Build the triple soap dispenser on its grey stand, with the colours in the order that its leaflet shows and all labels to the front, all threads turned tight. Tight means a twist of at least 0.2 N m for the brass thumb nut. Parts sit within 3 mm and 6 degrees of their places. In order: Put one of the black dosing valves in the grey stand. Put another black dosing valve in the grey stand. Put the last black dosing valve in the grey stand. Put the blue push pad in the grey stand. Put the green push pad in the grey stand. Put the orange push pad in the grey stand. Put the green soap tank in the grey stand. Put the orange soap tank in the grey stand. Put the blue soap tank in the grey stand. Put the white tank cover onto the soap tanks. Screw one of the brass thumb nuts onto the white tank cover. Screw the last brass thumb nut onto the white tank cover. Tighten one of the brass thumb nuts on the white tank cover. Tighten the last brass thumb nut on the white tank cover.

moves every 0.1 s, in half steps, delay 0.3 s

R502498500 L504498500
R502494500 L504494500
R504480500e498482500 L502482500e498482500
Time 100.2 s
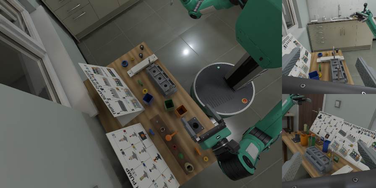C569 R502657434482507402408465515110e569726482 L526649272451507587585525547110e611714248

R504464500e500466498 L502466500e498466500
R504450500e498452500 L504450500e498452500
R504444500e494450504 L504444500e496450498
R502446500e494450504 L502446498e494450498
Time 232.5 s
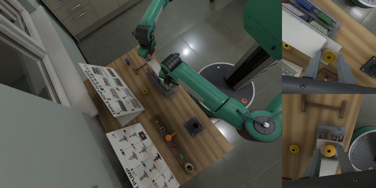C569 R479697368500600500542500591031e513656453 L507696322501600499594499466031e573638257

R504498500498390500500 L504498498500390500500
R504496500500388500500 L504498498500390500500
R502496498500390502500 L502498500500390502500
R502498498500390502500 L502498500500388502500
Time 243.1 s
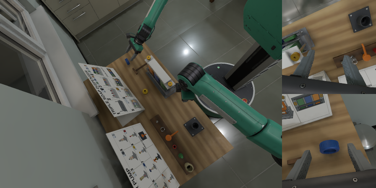C569 R438724391435568466454500589072e528657481 L522677299501600500501500400056e591627236

R479550484e483526459
R481542485e485520463
R487532489
R491524493
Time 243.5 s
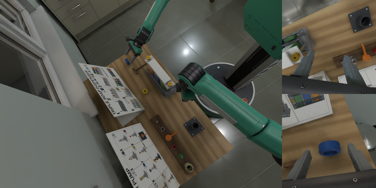C569 R435731389435568466454500589072e526661476 L522677299501600500501500400056e591627236

R496512494
hold
hold
hold
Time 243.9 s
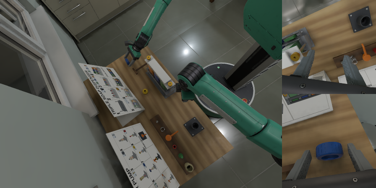C569 R432737387435568466454500589072e524664472 L522677299501600500501500400056e591627236

hold
R504496500500502500497
R504496500500500500496
hold
R502498500500500500497
hold
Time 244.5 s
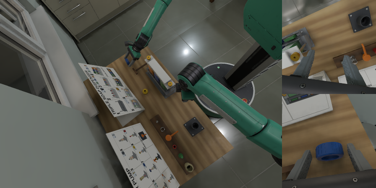C569 R432737387435568466454500589068e525664472 L522677299501600500501500400056e591627236

R502498500500500500497
hold
R502496500500500500497
hold
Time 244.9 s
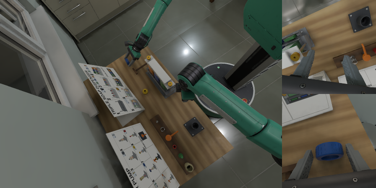C569 R432737387435568466454500589062e525664472 L522677299501600500501500400056e591627236

R504496500500500502497
hold
R504498498502500500497
R502498498
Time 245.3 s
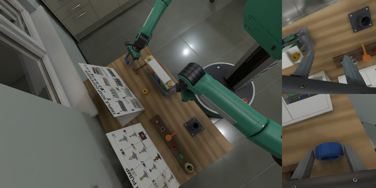C569 R432737387435568466454500589056e525664472 L522677299501600500501500400056e591627236

R502498498500500500497
hold
R502496500500500500497
hold
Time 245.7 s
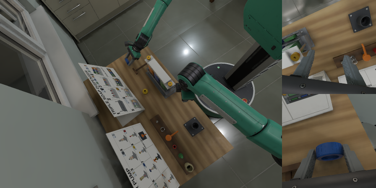C569 R432737387435568467454500589050e524664472 L522677299501600500501500400056e591627236

hold
R504498500500500498496
R502494500505502490509
R500490500512502479500
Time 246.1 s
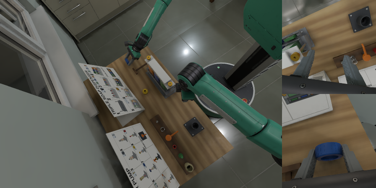C569 R432737387435568466454500589049e524664472 L522677299501600500501500400056e591627236

R500488498516500471500
R502492500517500467500
R502494502517502465500
R502494500517502465500
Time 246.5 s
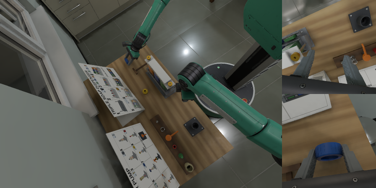C569 R432736387445579472454500589049e521659468 L522677299501600500501500400056e591627236

R500496500517500465500
R500496500519500464500
R502498500519500464500
R502500500517500465500
